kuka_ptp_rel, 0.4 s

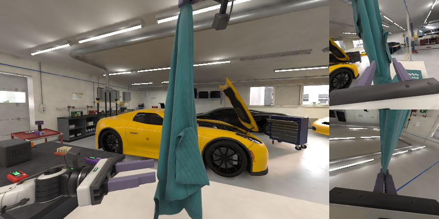R joints 165 -4 -134 52 -2 0 -7, 520 124 909, 68 61 42, -67 74 0, 4. L joints 81 98 -82 128 10 28 80, 435 200 380, 53 -85 6, -85 -53 -2, 57. Torso joints 342. Base. Head 23 3. Camera 154 36 580, 92 39 -5, 39 -92 0

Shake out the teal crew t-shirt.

R: GRIP(1.3)
L: PTP_REL {A1 -2.53, A2 -0.17, A3 1.93, A4 0.10, A5 -6.31, A6 2.61, A7 6.17}
